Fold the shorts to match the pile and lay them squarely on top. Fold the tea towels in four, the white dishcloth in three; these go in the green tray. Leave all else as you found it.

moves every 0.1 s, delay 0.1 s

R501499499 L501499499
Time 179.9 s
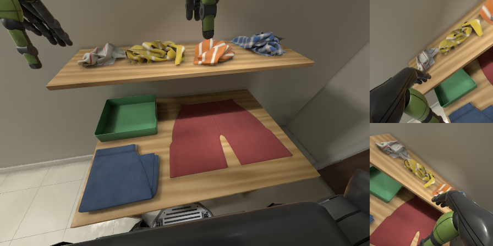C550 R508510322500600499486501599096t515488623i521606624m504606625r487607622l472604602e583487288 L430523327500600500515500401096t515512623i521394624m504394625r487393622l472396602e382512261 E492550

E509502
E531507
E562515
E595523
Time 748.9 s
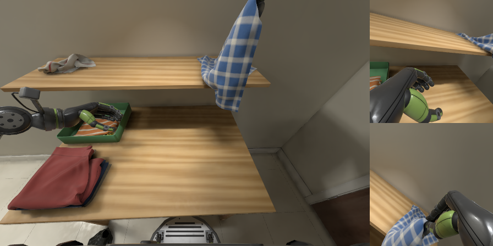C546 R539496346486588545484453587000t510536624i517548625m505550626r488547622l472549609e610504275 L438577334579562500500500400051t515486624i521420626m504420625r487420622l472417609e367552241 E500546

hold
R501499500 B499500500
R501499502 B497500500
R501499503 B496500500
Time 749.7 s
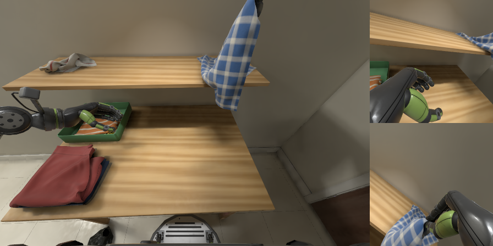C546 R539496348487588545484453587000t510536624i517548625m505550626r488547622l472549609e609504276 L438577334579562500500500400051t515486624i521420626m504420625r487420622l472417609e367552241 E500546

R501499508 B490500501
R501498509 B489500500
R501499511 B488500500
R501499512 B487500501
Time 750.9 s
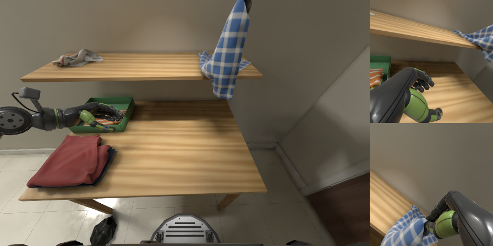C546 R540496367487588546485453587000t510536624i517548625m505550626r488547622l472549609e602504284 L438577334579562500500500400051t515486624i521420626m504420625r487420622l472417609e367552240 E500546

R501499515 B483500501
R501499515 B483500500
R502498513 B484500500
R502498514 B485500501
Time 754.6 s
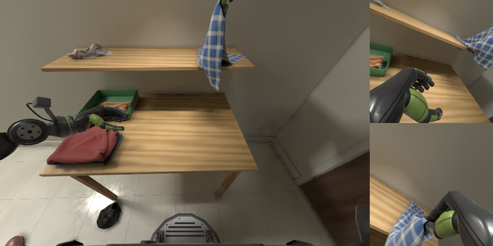C546 R529500385498588547506453588000t510536624i517548625m505550626r488547622l472549609e581499294 L443581338587548510511501401051t515486624i521420626m504420625r487420622l472417609e367552243 E500546

R487504493500509501500 L508504504501496493500
R487504494500509501500 L508504504501496493500
R486504494500510500500 L509504504501495493500
R486504494500510500500 L509504504501495493500
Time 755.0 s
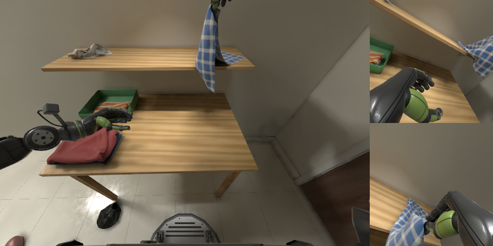C546 R522502383504588547519453586000t510536624i517548625m505550626r488547622l472549609e573496295 L446583341591538516517501401051t515486624i521420626m504420625r487420622l472417609e367552247 E500546

R486504495500510500500 L509504504502495493500
R486505495500510500500 L510504505502495494500
R487505495500510500500 L510504505502495494500
R488504496500510500500 L510503504502495494500
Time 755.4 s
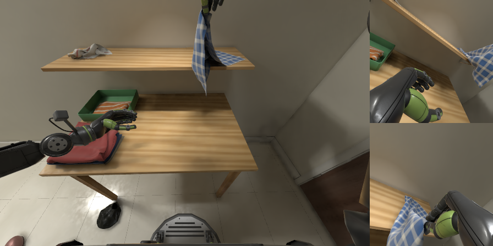C546 R516505381512588546532453582000t510536624i517548625m505550626r488547622l472549609e562495296 L451585344593528524525501403051t515486624i521420626m504420625r487420622l472417609e368552252 E500546

R488504496500510500500 L510504504502495494500
R488504496500509500500 L509503504502496494500
R489504496500508500500 L509503504502496495500
R490504497500508500500 L509503504502496495500
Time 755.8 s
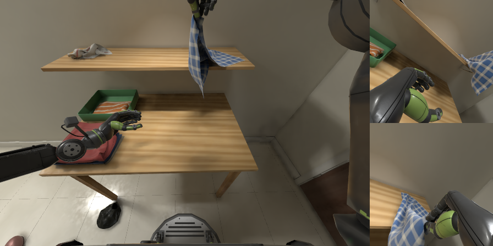C546 R510507380518588544543453577000t509536624i517548624m505550626r488547622l472549609e551495296 L454586346593518531531501405051t515486624i521420626m504420625r487420622l472417609e370552259 E500546

R491504497500509500500e475510505 L509502503501496495500
R491503497500508500500e476511505 L508502503501496495500
R492503497500507500500e476510503 L508503503502496495500
R493503497500507500500e476510502 L508502503502496496500
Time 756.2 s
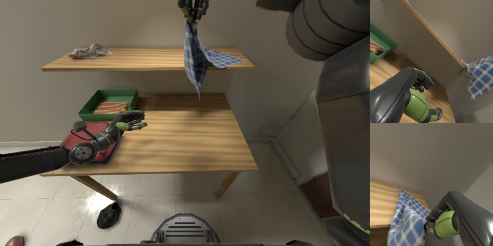C546 R506509379524588541553453571000t509536624i518548624m505550626r488547622l472549609e541499298 L458588348592510537537501407051t515486624i521420626m504420625r487420622l472417609e372554265 E500546

R493503498500507500500e476511501 L508501502501497496500
R493502498501506500500e477510501 L508501502501497496500
R497501498501504500500 L505501501
hold
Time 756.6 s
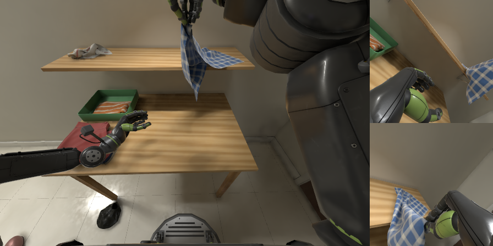C546 R502511379527588539559453565000t509536624i518548624m505550626r488547622l472549609e533503298 L461589350591504542542500409051t515486624i521420626m504420625r487420622l472417609e374555270 E500546

R502499498500500500500
hold
hold
hold
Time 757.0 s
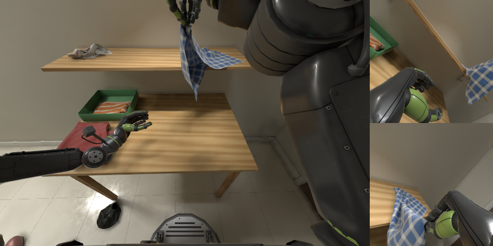C546 R502511379528588538560453565000t509536624i518548624m505550626r488547622l472549609e533503298 L461589350591504542542500409051t515486624i521420626m504420625r487420622l472417609e374555270 E500546

hold
L502498499
hold
hold
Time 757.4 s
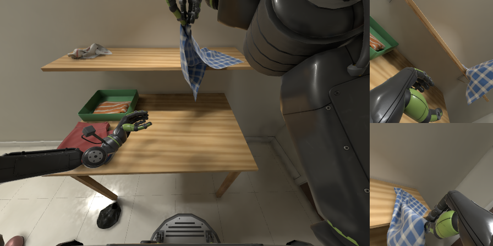C546 R502511379528588538559453565000t509536624i518548624m505550626r488547622l472549609e533503298 L461589350591504542542500409051t515486624i521420626m504420625r487420622l472417609e374555270 E500546

hold
hold
L508497499501497500500
L516495498501495499500
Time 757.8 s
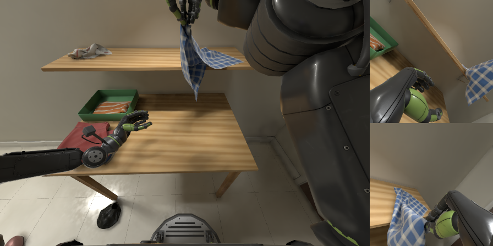C546 R502511379528588538559453565000t509536624i518548624m505550626r488547622l472549609e533503298 L461589350591504542542500409051t515486624i521420626m504420625r487420622l472417609e374555272 E500546

L519495498500494499500
L519495498500493500500
L520495498500493500500
L520495498500493500500
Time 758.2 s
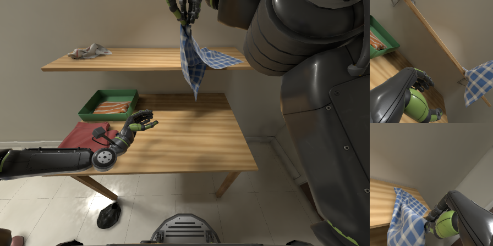C546 R502511379528588538560453565000t509536624i518548624m505550626r488547622l472549609e532503298 L469587350586502551551500414051t515486624i521420626m504420625r487420622l472417609e379557281 E500546

L521495497501492500500
L523494497501492499500
L524494498501492499500
L524494498501492500500
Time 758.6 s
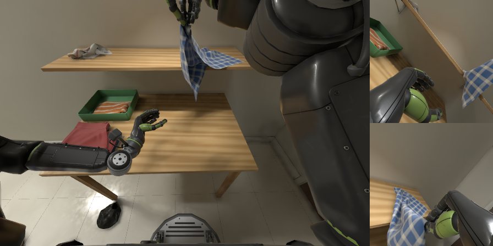C546 R502511379528588538559453565000t509536624i518548624m505550626r488547622l472549609e532503298 L478585350579501561561500421051t515486624i521420626m504420625r487420622l472417609e389561293 E500546

L525494498500491500500
L526493498500491499500
L528493499501490499500
L529493500501489500500e544524521
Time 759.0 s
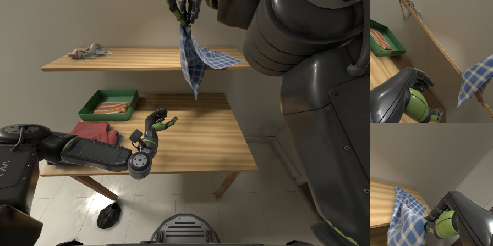C546 R502511378528588538559453565000t509536624i518548624m505550626r488547622l472549609e532503298 L488582350570500571571500430052t515486624i521420626m504420625r487420622l472417609e405567305 E500546

L530492501500488500500e545532515
L530492504500488500500e546532510
L528493506500488500500e545528506
L526494507500489500500e543523503
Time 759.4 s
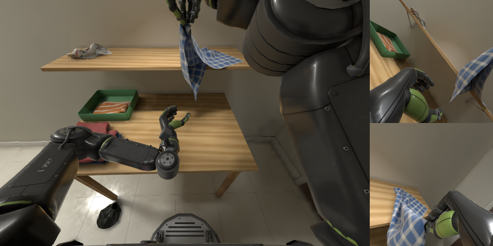C546 R502510378528588538559453565000t509536624i518548624m505550626r488547622l472549609e532503298 L500579352556500583583500444052t515487624i521420626m504420625r487420622l472417609e425580310 E500546

L521495507500490500500e538519500
L516495508501491500500e531516498
L512497510501495500500e520514496
L509498513e511512495
